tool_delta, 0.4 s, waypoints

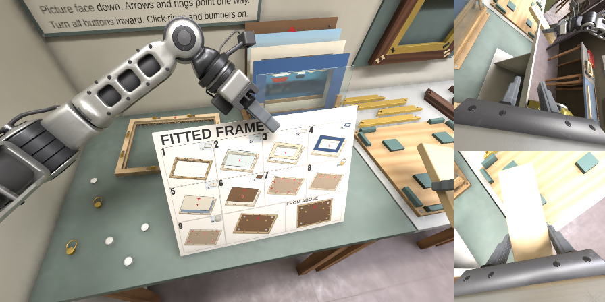R 525 413 230, 12 89 44, 97 0 -25, 71. L 82 276 306, 73 64 -23, 17 -50 -85, 36. Base. Head 5 50. Camera 532, 0 77 64, 100 0 0

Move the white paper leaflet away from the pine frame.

R500500499500500500490 L500500499501499500488 B500500500
